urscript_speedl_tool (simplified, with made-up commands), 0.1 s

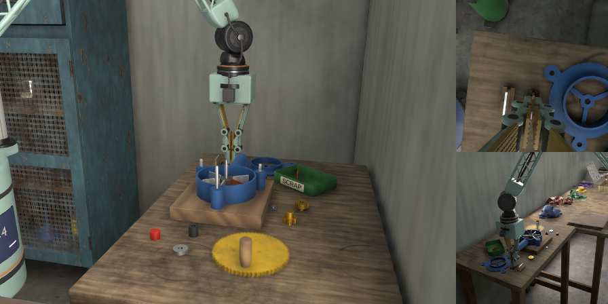R 14 370 1151, 0 100 0, 97 0 -23, 2. Base. Camera 407, 0 30 95, 100 -1 0

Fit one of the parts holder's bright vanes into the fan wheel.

speedl(in_tool([-0.020, -0.002, -0.120, 0.00, 0.00, 0.00]), a=5)
rq_move(255)
set_base([0.000, 0.000, 0.00])
